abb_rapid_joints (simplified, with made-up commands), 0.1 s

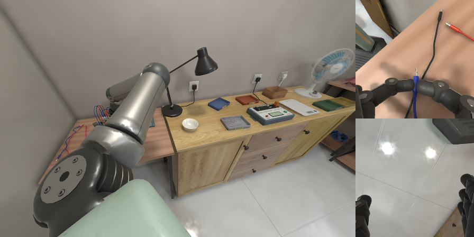R joints -9 107 -8 135 -66 0 45, 322 -411 -5, 0 0 -100, 0 100 0, 126, tips 0 -75 145, 23 74 147, 0 74 147, -23 74 147. L joints 107 26 108 97 50 51 58, 130 626 35, -61 -23 -76, -20 97 -13, 2, tips 0 12 129, 23 -89 140, 0 -8 131, -23 -86 141. Torso joints 602. Base. Head 45 38. Camera 114 61 552, 56 56 -62, 71 -71 0
T_ROB_R: MoveAbsJ [-8.8,106.9,-7.8,134.7,-66.4,0.5,44.9], v10, fine, tool0;
T_ROB_R: g_MoveTo 126.1;
T_ROB_R: Set_thumb [0.0,-75.3,145.1];
T_ROB_R: Set_index [23.0,73.6,146.7];
T_ROB_R: Set_middle [0.0,73.6,146.7];
T_ROB_R: Set_ring [-23.0,73.6,146.7];
T_ROB_L: MoveAbsJ [106.9,26.4,107.9,96.8,49.6,51.1,57.6], v10, fine, tool0;
T_ROB_L: g_MoveTo 1.6;
T_ROB_L: Set_thumb [0.0,11.6,128.9];
T_ROB_L: Set_index [23.0,-88.6,140.2];
T_ROB_L: Set_middle [0.0,-7.6,131.1];
T_ROB_L: Set_ring [-23.0,-86.1,141.0];
Set_torso [602.4];
Set_base [0.0,0.0,0.0];
Set_head [45.0,38.1];

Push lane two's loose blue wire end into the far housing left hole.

T_ROB_L: MoveAbsJ [106.8,26.4,108.0,96.8,49.5,51.1,57.7], v10, fine, tool0;
T_ROB_L: g_MoveTo 0.0;
T_ROB_L: Set_thumb [0.0,4.5,124.7];
T_ROB_L: Set_index [23.0,-86.8,141.4];
T_ROB_L: Set_middle [0.0,5.2,122.8];
T_ROB_L: Set_ring [-23.0,-80.7,144.1];
